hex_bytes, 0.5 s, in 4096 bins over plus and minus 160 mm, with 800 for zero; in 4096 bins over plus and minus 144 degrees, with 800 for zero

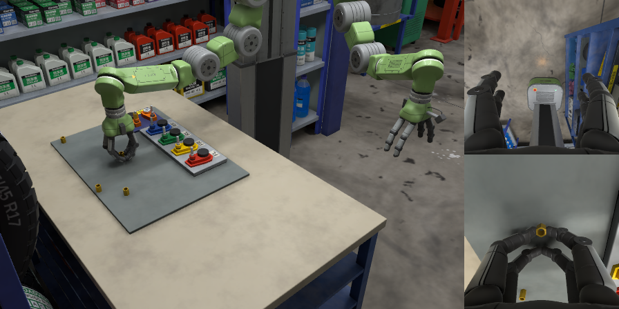R -357 797 1195, 0 100 0, 85 0 52, 10, tips 18 -13 146, 18 13 146, -18 5 143, -18 -6 143. L 533 749 1176, 0 100 0, -86 0 -51, 126, tips 18 74 147, 18 -74 147, -18 -74 147, -18 74 147. Base. Camera 826, -1 55 83, 100 1 0

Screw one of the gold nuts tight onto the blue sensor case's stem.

985B9058A7FF80262DFFF8008147FB8007F07FA8007EE80080080E7FA800800800800800800000800800800800800800800800800800800800800800800
